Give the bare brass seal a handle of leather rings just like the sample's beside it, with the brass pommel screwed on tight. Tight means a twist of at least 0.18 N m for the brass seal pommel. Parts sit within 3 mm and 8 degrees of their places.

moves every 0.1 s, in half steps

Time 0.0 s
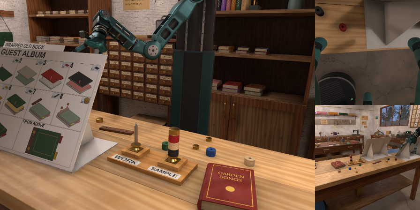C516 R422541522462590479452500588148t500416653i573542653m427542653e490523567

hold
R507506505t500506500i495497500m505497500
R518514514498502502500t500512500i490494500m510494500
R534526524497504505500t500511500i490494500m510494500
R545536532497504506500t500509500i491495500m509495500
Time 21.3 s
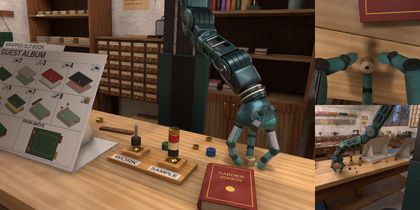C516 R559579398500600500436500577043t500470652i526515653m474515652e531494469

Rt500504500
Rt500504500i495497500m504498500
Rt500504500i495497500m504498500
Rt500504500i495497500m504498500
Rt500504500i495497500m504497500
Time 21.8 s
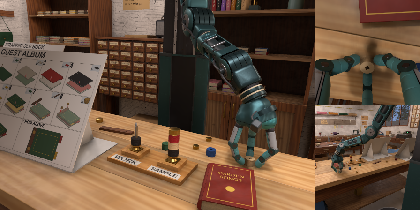C516 R559579397500600500436500577028t500477652i518510653m480512652e531494469

Rt500504500i495497500m504497500
Rt500504500i495497500m504497500
Rt500502499i496498498m503498498
Rt500506497i491495494m509495495
Rt500510495i486492491m514492492
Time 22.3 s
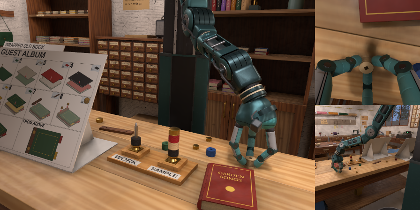C516 R559579397500600500436500577022t500479652i515508653m483510652e531494469

R500498500t500511495i485491491m515491492
R500482500i486492492
R494462501498502500500
R468452502494508499500
R438452506492516497500
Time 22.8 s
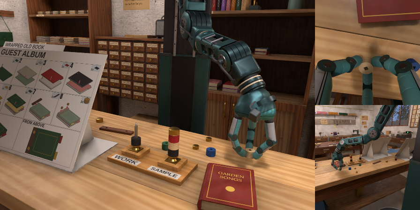C516 R558574397500600499437501577020t500480652i514508652m483510652e528497474

R418452509492520497500
R409454513494522499500
R407454517494522501500
R408454519496522501500
R408454521498522500500
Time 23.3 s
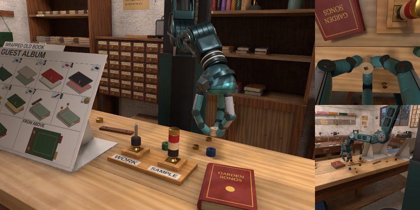C516 R535560400501600491453508588020t500480652i514508652m483510652e520503488

R408454521498522500500
R408458519500522502500
R405462515502522502500
R400468510504522499500
R402476505506522499500
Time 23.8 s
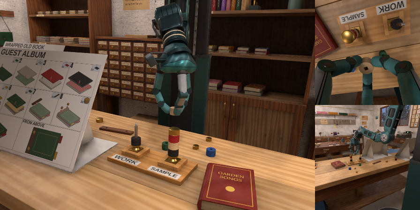C516 R507548405500600491474509596020t500480652i514508652m483510652e515504491

R407488499510522501500
R415496496512518500500
R434502493510514499500
R457504494506508499500
R479502497504504501500
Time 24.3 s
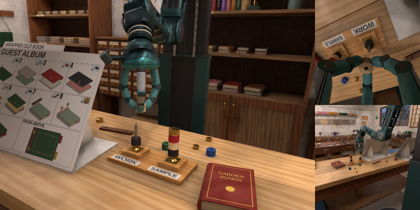C516 R488547404500600498488502599020t500480652i514508652m483510652e508501483

hold
hold
hold
R496516501498496500500
R492532499496492499500
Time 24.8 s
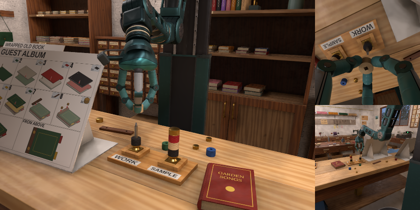C516 R486548404500600499488501599020t500480652i514508652m483510652e508501483

R494536501
R498532500t500511495i487492493m513491493
R500526500i487492493m513491493
R500520500i487492493m513491493
R500518500i487492493m513491493
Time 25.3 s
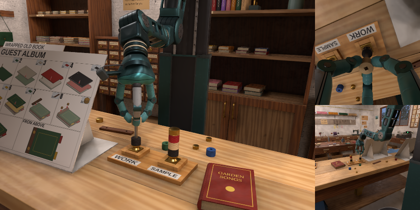C516 R485556404500600498486502599020t500480652i514508652m483510652e507501484

R500522500i487492493m513491493
R500530500i487492493m513491493
R500536500i487492493m513491493
R500532500i487492493m513491493
R502522500i487492493m513491493
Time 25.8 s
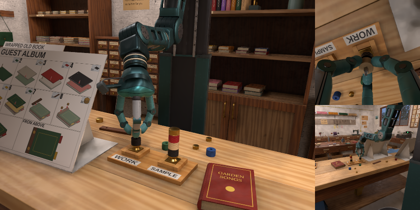C516 R485564404500600498486502599020t500480652i514508652m483510652e507501483

Ri487492493m513491493
Ri487492493m513491493
R500502502i487492493m513491493
Ri487492493m513491493
Rt500508497i490494495m510493495
Rt500503499i497498499m504497499
Rt500499500i501500500m499500500
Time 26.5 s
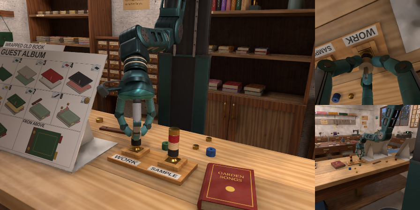C516 R485565404500600498486502599022t500480652i515508652m483510652e507501484

Rt500499500i501501500m499501500
Rt500498500i501501500m498501500
Rt500498500i502501500m498501500
Rt500495500i506504500m495503500
Rt500489500i512507500m490506500
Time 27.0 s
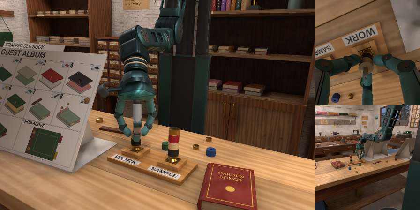C516 R485566404500600498486502599031t500474652i519511652m479512652e507501484

Rt500489500i513507500m490506500
hold
Rm496502500
hold
R500496498
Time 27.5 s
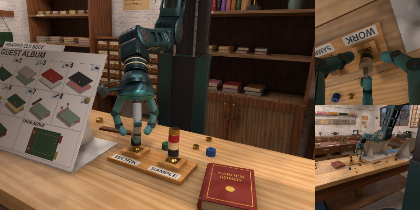C516 R485566404500600498486502599053t500465652i530517652m470517652e507501484

R500478500
R500456502
R503432506496500501500
R504414512490498503500
R510416529481496507500
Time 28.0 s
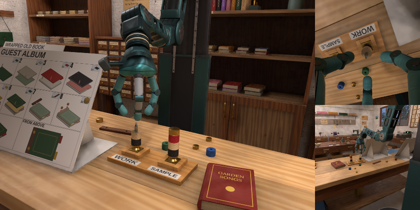C516 R486549406498600492485508599054t500465652i530517652m470518652e509502487

R512428545471494510500
R503446566470496514500
R487460581472498518500
R464482588480504517500
R444500589486510516500
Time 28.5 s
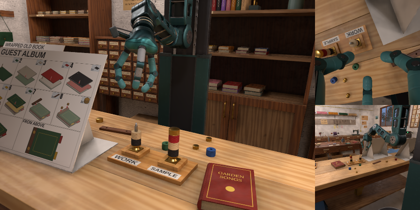C516 R481538425485594468482529594054t500465652i530517652m470518652e519506512

R435514586494512515500
R433520584498514514500
R431524582500514512500
R431528582502514512500
R431530582504514512500
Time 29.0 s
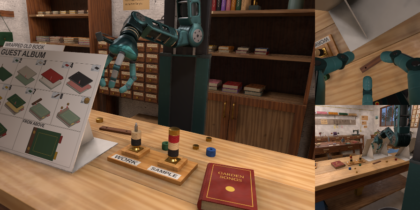C516 R462544447470590469490529595054t500465652i530517652m470518652e531505519

R432532580506514511500
R432534580506514511500
R432536580505514509500
R433536582507512509500
R435536582509512509500
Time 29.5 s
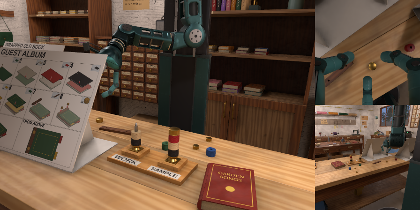C516 R443553470459588477499525597054t500465652i530517652m470518652e532505513

R436538579509512509500
R436538579509512509500
R440536575509512509500
R447534568509510507500
R460526550509508505500
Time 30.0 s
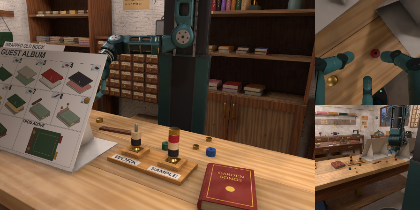C516 R428562488451586487506519598054t500465652i530517652m470518652e522506510

R472518534506506503500
R486508518
hold
hold
hold
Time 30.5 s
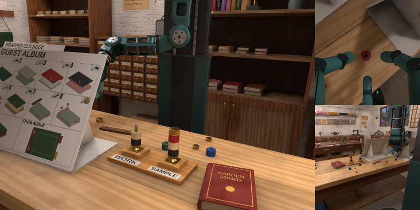C516 R424564493450586490509516598054t500465652i530517652m470518652e519506510

R496504499501500494500t500502500i498499500m502499500
R492508497502500488500t500504500i496498500m504498500
R485512496505500479500t500504500
R483516496506500471500i496498499m504498499
R481518497506500467500i499499500m501499500
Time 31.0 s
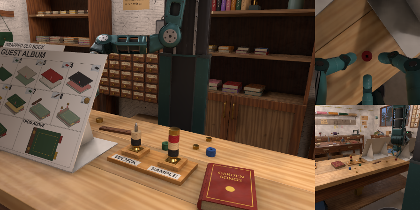C516 R421567492466594494511511599044t500469652i526515652m474515652e510506510

R481520497505500465500t500503499i496498499m504498499
R483524496505500465500t500508498i491495497m509495497
R485526496506500467500t500501500i498499500m502499500
R490528497506500471500t500498501i503502501m497502501
R494530499505500479500
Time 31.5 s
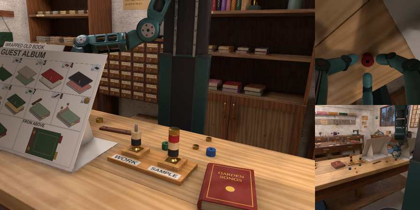C516 R418574492493600499513502599037t500472652i523513651m477513651e489501510

R498530500502500488500t500498501
R500526500501500494500
R500514500
R500504500
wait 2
Rt500503500i498499501m501499501
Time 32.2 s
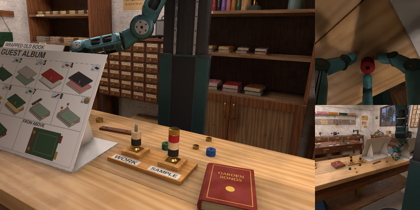C516 R418579492499600500513500599043t500470653i526515652m474515652e483498510

Rt500505500i496498501m503498501
Rt500505500i496498500m504498500
Rt500505500i495497500m505497500
Rt500505500i495497500m505497500
Rt500505500i495497500m505497500
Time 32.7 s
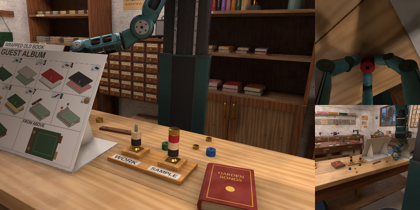C516 R418579492499600500513500599029t500478653i520511653m480512653e483498510

Rt500505500i495497500m505497500
Rt500505500i495497500m505497500
Rt500501499i498499499m501499499
Rt500505497i493496496m507496496
Rt500509495i488493493m512493493
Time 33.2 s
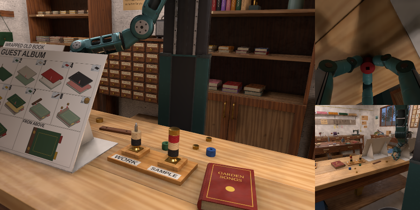C516 R418579492499600500513500599021t500482652i516509652m483510652e483498510

Rt500512494i484491491m516491491
R500496500m515491492
R500480500t500511495
R505464495498500502500
R525456474493494509500
R548454451488488518500
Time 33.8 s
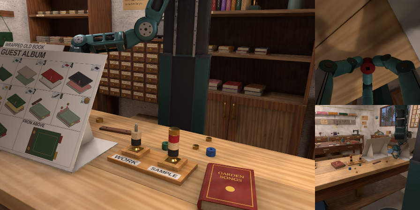C516 R420573489496600498511502599020t500482651i516509652m483510652e489501509

R562456437487484524500
R569460432485482526500
R571462430485482526500
R569462430487482524500
R569462430489482520500
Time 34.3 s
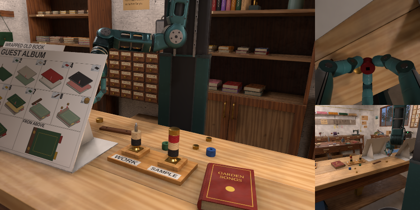C516 R437561471475595484493515599020t500482651i516509652m484510652e516506510

R569462430490482516500
R569462430491480509500
R571462432493480505500
R571464432494480503500
R571464432494480501500
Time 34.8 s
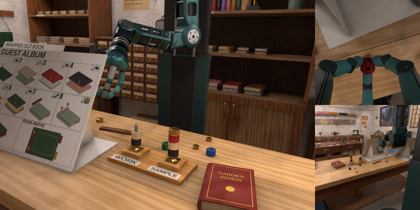C516 R457551452470591473474520595020t500482651i516509652m484510652e528505515

R572464434495480497500
R569464432497478494500
R567468426499478492500
R566474422503480490500
R559484415511482488500
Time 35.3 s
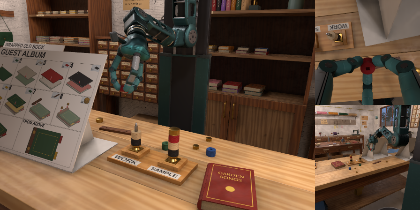C516 R474542435479592467459522589020t500482651i516509652m483510652e523506515

R550492408518484485500
R538504408524488485500
R524516414528492484500
R510522428528496484500
R502522441526498486500
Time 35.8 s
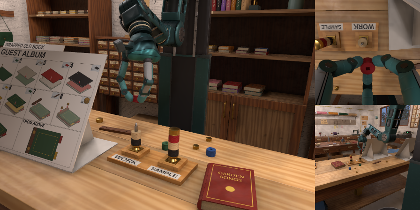C516 R486543412494599486452510587020t500482651i516509652m483510652e509503490

R498518460519500491500
R497512476513500494500
R499506490
hold
hold
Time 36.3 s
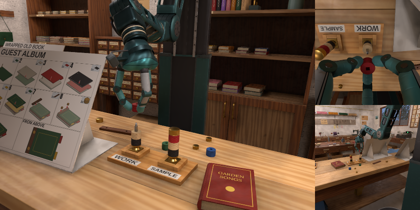C516 R486547405500600500452500588020t500482651i516509652m483510652e504499479

R497516496498500502500
R497532494499498504500
R499536496
R500530498
R500524500
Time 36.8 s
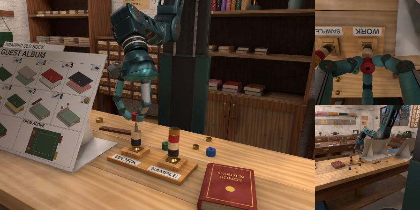C516 R486554404499600500451500587020t500482651i516509652m483510652e505499480

R498520500
R500520502
R500520500
R500522500
R500518500
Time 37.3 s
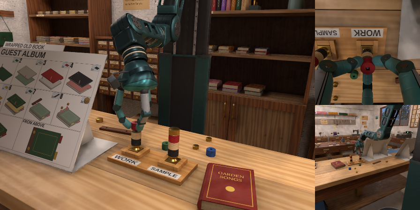C516 R485560404498600499451500587020t500482651i516509652m484510652e505499480

R500510500
hold
hold
Rt500508497i488494494m511494495
Rt500503499i496498498m504498498
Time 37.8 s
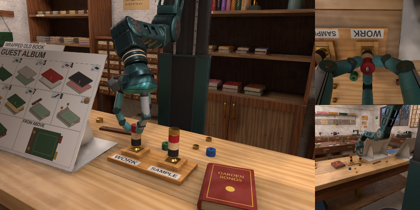C516 R485561404498600499451500587020t500482652i516509652m483510652e505499480

Rt500499500i501500500m499500500
Rt500499500i501501500
Rt500498500i501501500m499501500
Rt500498500i502501500m498501500
Rt500494500i506503500m495503500
Rt500489500i510506500m490506500
Rt500487500i511506500m489506500
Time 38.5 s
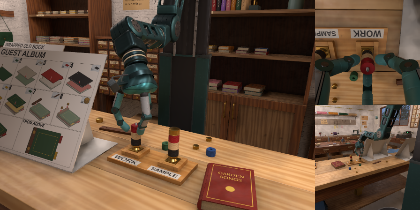C516 R485561404498600499451500587032t500476652i521512652m479512652e505499480

hold
hold
hold
R500496500
R500480500
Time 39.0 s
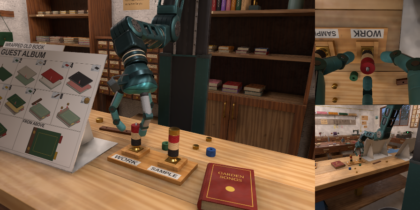C516 R485561404498600499451500587054t500465652i530517652m470518652e505499480

R501462504
R502452518492496503500
R505454536483492506500
R508470555477490509500
R506488570473488512500
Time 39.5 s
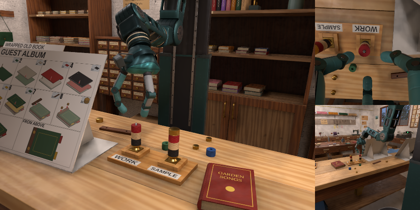C516 R486550410494599488447507584054t500465652i530518652m469518652e509503491

R495502583474490516500
R483510593476494517500
R469516599482500517500
R461520596490504516500
R454522593494506515500
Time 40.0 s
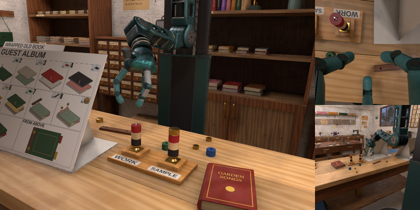C516 R480553435481593469442515580054t500465652i530518652m469518652e524506516

R450524590498508514500
R448526588500510514500
R445526586502510516500
R443526585504508516500
R441526583506508515500
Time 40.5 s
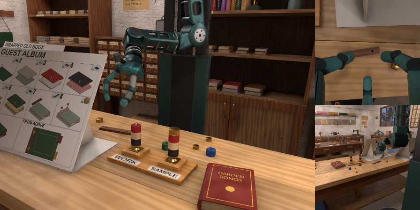C516 R466558456468589468446510583054t500465652i530518652m469518652e535504517

R442526577508508515500
R447522566508508513500
R458518550508506511500
R472512534507504507500
R486506518
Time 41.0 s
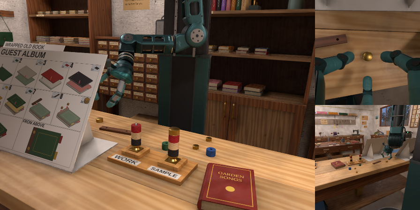C516 R452564473456586475450500587054t500465652i530518652m469518652e534505512

hold
hold
hold
R496504499503500495500t500504500i496498500m504498500
R491508495507500489500
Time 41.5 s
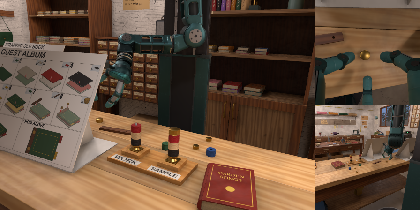C516 R451565475457587478451498587050t500467652i529517652m471517652e533505512

R487512494509500481500t500504500
R485516492513500474500i496498499m504498499
R481518491516500470500i499500500m501499500
R481520493518500467500t500503500i495497499m504497499
R483522492516500468500t500500501i501500501m499500501
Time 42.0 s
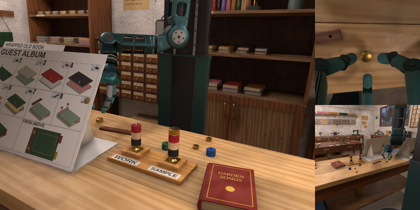C516 R447570473481598490450499587040t500471652i524514652m475514652e515506509

R487526492516500470500
R491528495513500476500
R495530497510500483500i501501500
R498530500507500489500
R500528500503500494500
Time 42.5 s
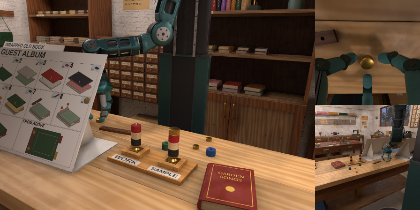C516 R446577472498600500450499587044t500470653i526515653m474515653e500504505

R500516500
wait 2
R500500500
Rt500504500i497498500m503498500
Rt500506500i495497500m505497500
Rt500506500
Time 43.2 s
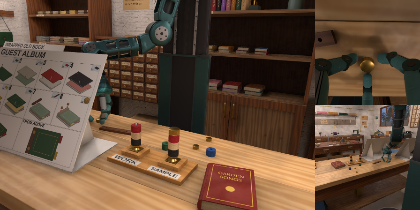C516 R446579472499600500450500587041t500472653i525514653m475514653e498503504

Rt500506500i495497500m505497500
Rt500506500i495497500m505497500
Rt500506500i495497500m505497500
Rt500506500i495497500m505497500
Rt500506500i495497500m505497500
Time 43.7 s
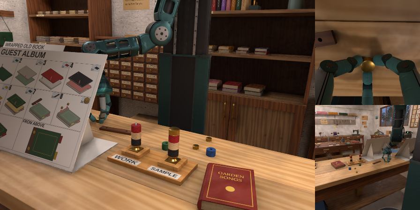C516 R446579472499600500450500587024t500481653i518510653m482510653e498503504

Rt500504498i496498498m504498498
Rt500508496i491495495m510494495
Rt500512493i485492491m515491491
Rt500513494i484491491m516491491
R500496500t500512494
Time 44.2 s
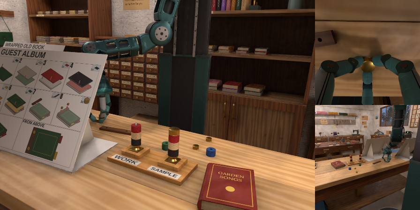C516 R446580472499600500450500587020t500483653i516509652m484509653e499503504

R502478498
R505460493500498500500
R521454475497486505500
R538456454493474509500
R548460439491468511500
